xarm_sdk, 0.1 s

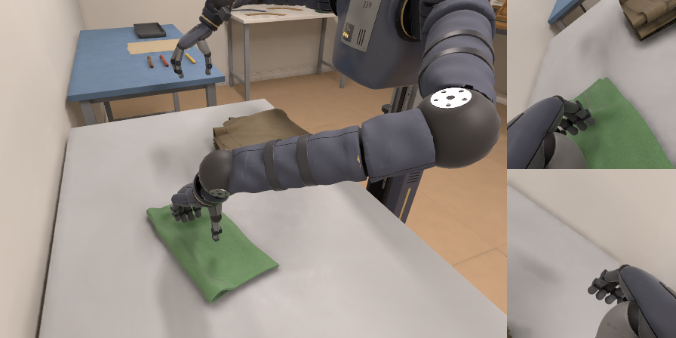R 500 -247 223, -1 0 -100, 100 0 -1, 65, tips 15 7 124, 21 87 125, 4 87 125, -13 87 121, -28 90 109. L 555 235 53, 0 -1 -100, -38 92 -1, 65, tips 15 -7 124, 21 -86 125, 4 -87 125, -13 -87 122, -27 -86 109. Base. Camera 594 751 534, -22 -80 -56, -96 27 0
right.set_servo_cartesian([499.9, -247.0, 222.7, -179.7, 0.0, 90.0])
right.set_gripper_position(577)
right.move_thumb(14.8, 6.7, 124.4)
right.move_index(21.1, 86.8, 125.5)
right.move_middle(3.9, 86.9, 125.4)
right.move_ring(-12.6, 87.4, 121.4)
right.move_little(-28.0, 89.5, 108.8)
left.set_servo_cartesian([555.3, 234.8, 52.9, -179.4, 0.0, -157.5])
left.set_gripper_position(572)
left.move_thumb(15.1, -6.9, 124.3)
left.move_index(20.9, -86.4, 125.0)
left.move_middle(3.9, -86.6, 124.8)
left.move_ring(-12.6, -87.1, 121.5)
left.move_little(-27.2, -86.4, 109.1)
base.move(0.0, 0.0, 0.0)

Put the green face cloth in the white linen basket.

right.set_servo_cartesian([499.6, -246.8, 222.9, -179.7, 0.0, 90.0])
right.set_gripper_position(575)
right.move_thumb(14.9, 6.6, 124.4)
right.move_index(21.1, 87.0, 125.5)
right.move_middle(4.0, 87.2, 125.4)
right.move_ring(-12.6, 88.0, 121.3)
right.move_little(-28.0, 89.7, 108.7)
left.set_servo_cartesian([555.5, 234.8, 44.8, -179.4, 0.0, -157.5])
left.move_thumb(15.2, -6.5, 124.3)
left.move_index(20.8, -86.6, 125.0)
left.move_middle(3.9, -86.8, 124.8)
left.move_ring(-12.6, -87.3, 121.5)
left.move_little(-27.1, -86.4, 109.1)
